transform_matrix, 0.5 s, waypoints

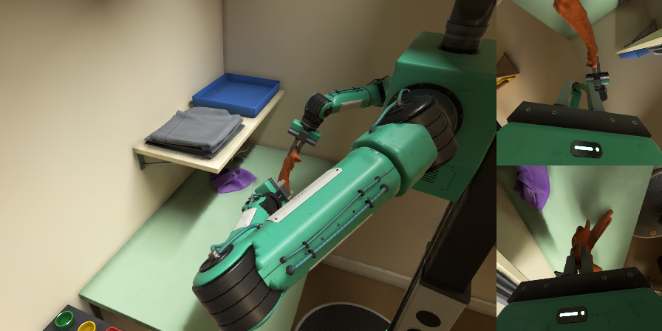R 458 -139 301, 29 27 -92, -92 -19 -34, 7. L 370 104 334, 10 -96 -27, 79 -9 61, 30. Base. Camera 63 836 953, 43 -71 -56, -85 -53 2
right matrix: 0.264 -0.920 0.289 0.458 -0.945 -0.187 0.268 -0.139 -0.192 -0.344 -0.919 0.301; gripper: 0.007
left matrix: 0.611 0.786 0.096 0.370 0.271 -0.094 -0.958 0.104 -0.744 0.611 -0.270 0.334; gripper: 0.030
base: 0.000 0.000 0.000

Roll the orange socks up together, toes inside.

right matrix: 0.262 -0.921 0.289 0.457 -0.946 -0.185 0.268 -0.139 -0.193 -0.344 -0.919 0.300; gripper: 0.005
left matrix: -0.438 0.864 0.246 0.408 0.050 0.297 -0.954 0.070 -0.897 -0.406 -0.174 0.343
